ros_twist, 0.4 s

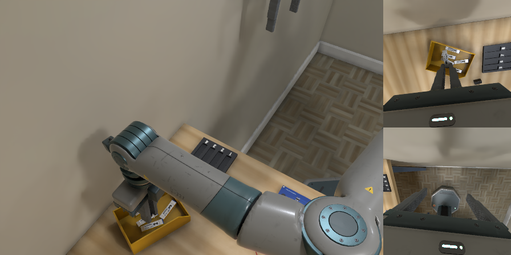R 520 45 232, 0 0 -100, 0 -100 0, 128. L 431 728 81, 0 1 -100, 14 -99 -1, 13. Camera 129 930 811, 42 -49 -77, -76 -65 0

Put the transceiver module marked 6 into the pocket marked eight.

right_twist: {linear: {x: 0.000, y: 0.000, z: 0.000}, angular: {x: 0.00, y: 0.00, z: 0.00}}
right_gripper: {position: 0.128}
left_twist: {linear: {x: 0.022, y: -0.088, z: 0.002}, angular: {x: -0.01, y: -0.01, z: 0.70}}
left_gripper: {position: 0.000}
